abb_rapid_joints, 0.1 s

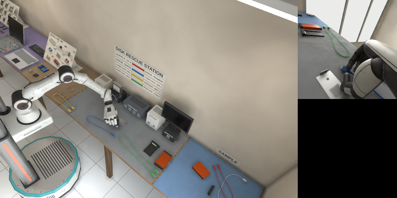R joints 17 59 83 136 -79 7, 596 -400 10, 10 -45 -89, -64 -71 29, 2, tips 24 50 154, 25 84 157, 9 62 105, -14 57 94, -30 55 85. Torso joints 564. Base. Camera -83 -1258 1550, 52 44 -73, 72 -69 11
MoveAbsJ [17.0,59.3,83.3,136.3,-79.4,7.0], vmax, fine, tool0;
g_MoveTo 1.7;
Set_thumb [24.2,49.6,154.1];
Set_index [25.5,83.6,156.7];
Set_middle [9.0,61.7,105.3];
Set_ring [-14.1,57.0,94.0];
Set_little [-30.4,54.9,84.9];
Set_torso [563.5];
Set_base [0.0,0.0,0.0];

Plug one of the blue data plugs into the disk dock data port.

MoveAbsJ [17.6,60.4,81.9,137.4,-80.2,7.2], vmax, fine, tool0;
g_MoveTo 2.6;
Set_thumb [24.1,49.7,154.1];
Set_index [24.5,84.6,156.7];
Set_middle [8.8,61.8,104.8];
Set_ring [-13.4,57.2,93.3];
Set_little [-30.1,54.9,84.8];
Set_base [-0.1,0.0,0.0];
